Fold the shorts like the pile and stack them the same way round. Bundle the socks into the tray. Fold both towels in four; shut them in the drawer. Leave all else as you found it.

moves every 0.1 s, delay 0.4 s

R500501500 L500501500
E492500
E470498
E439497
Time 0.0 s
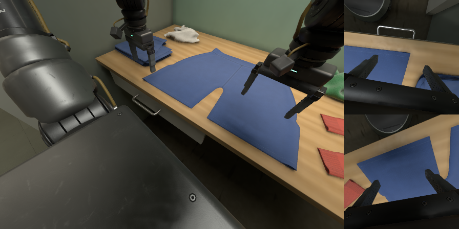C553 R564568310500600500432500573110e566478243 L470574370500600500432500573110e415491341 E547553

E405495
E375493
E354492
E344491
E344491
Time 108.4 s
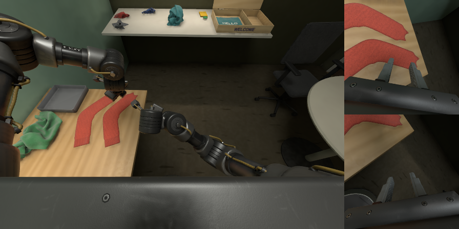C557 R476634335491579561547450572039e543631286 L423634370465583544554479582039e400542327 E500557

B547500502
B554500502
B560500502
B564500503
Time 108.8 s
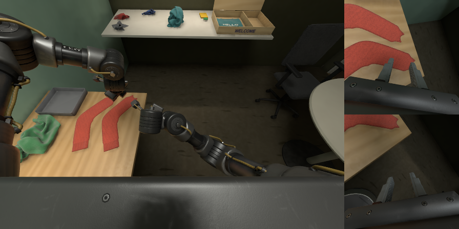C557 R476634335491579561547450572039e543631288 L423634370465583544554479582039e400542329 E500557

B569500503
B573500503
B574500503
B574500503
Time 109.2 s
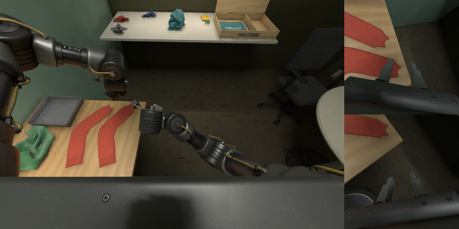C557 R476634335491579561547450572039e543631289 L423634370465583544554479582039e400542330 E500557

B575500503
B574501503
B571501503
B569500502
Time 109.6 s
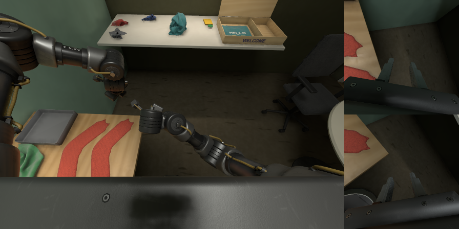C557 R476634335491579561547450572039e543631289 L423635369465583544554479582039e400542330 E500557

B563500500
B558500502
B552500503
B545500502
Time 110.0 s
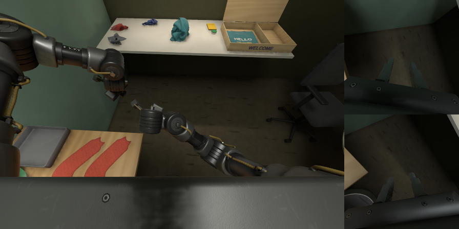C557 R476634335491579561547450572039e543631288 L423635369465583544554479582039e400542330 E500557

B537500502
B530500501
B522500501
B513500500
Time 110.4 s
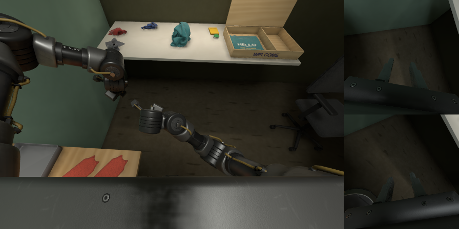C557 R476634334491579561547450572039e543631287 L423635369465583544554479582039e400542328 E500557

B505500501
B500500505
B499500512
B499500520
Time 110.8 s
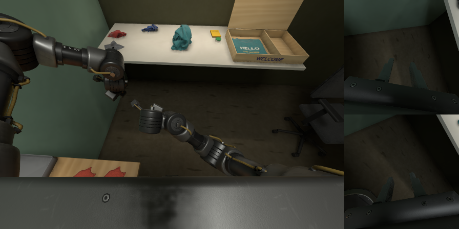C557 R476635334491579561547450572039e543631285 L423635369465583544554479582039e400542326 E500557

B500500527
L498502500 B500500534
R499501500 B500500541
B500500547
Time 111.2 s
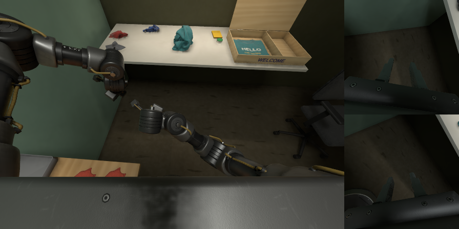C557 R476634335491579561547450572039e542631286 L423634370465583544554479582039e399542326 E500557

B500500553
B500500560
R499501500 L499501500 B500500565
B500500569
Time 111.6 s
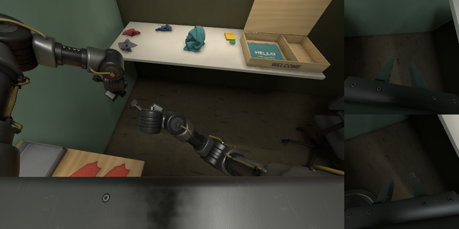C557 R476634335491579561547450572039e542631286 L422635369465583544554479582039e398542324 E500557

B500500574
B500500578
B500500581
B500500585
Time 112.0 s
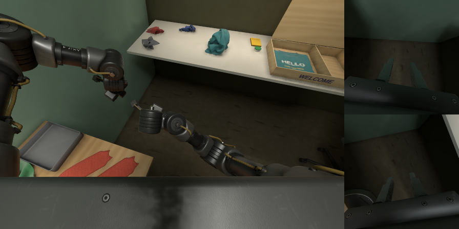C557 R476634335491579561547450572039e541631286 L422635369465583544554479582039e396542323 E500557

B500500586
B500500589
B500500589
L500500499 B500500590
